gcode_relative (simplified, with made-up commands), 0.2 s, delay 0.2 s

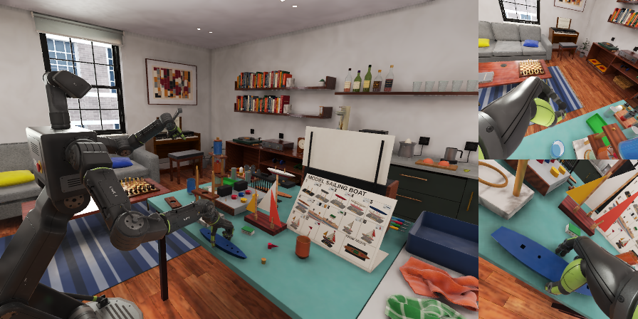R 439 -474 799, 0 0 -100, 100 -6 0, 70, tips 15 4 125, 24 89 126, 6 89 126, -10 40 66, -22 39 59. L 693 130 1161, 70 -12 -71, -18 -98 -1, 3, tips 15 -34 124, 16 -59 125, 6 -45 63, -10 -43 56, -22 -42 51. Base. Camera -225 -1120 1404, 74 62 -24, 65 -76 3

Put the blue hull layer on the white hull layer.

T1 G91 G1 X0.4 Y0.0 Z0.2 A0.0 B0.0 C0.0 S65.2
T1 M100 (thumb) 0.2 3.7 0.0
T1 M100 (index) 0.0 -4.9 0.0
T1 M100 (middle) 0.0 -5.2 0.0
T2 G91 G1 X0.0 Y0.0 Z0.0 A0.0 B0.0 C0.0 S0.0
